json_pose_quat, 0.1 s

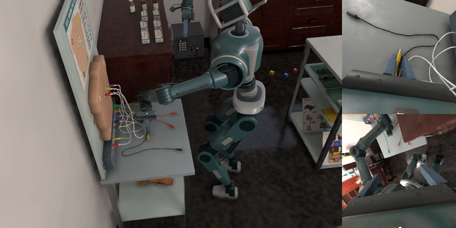R 324 -87 1177, -5 60 -80, 17 -79 -59, 110. L 454 328 772, -21 66 -72, 95 31 1, 19. Base. Camera -22 1460 2028, 21 -71 -68, -97 -24 -4
{"right": {"position": [0.324, -0.087, 1.177], "rotation": [0.315, -0.945, -0.088, -0.003], "gripper": 0.110}, "left": {"position": [0.454, 0.328, 0.772], "rotation": [0.298, -0.546, -0.751, -0.223], "gripper": 0.019}, "base": [0.000, 0.000, 0.000]}

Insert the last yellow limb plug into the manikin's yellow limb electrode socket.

{"right": {"position": [0.324, -0.088, 1.178]}, "left": {"position": [0.453, 0.333, 0.762], "rotation": [0.298, -0.548, -0.749, -0.224]}}
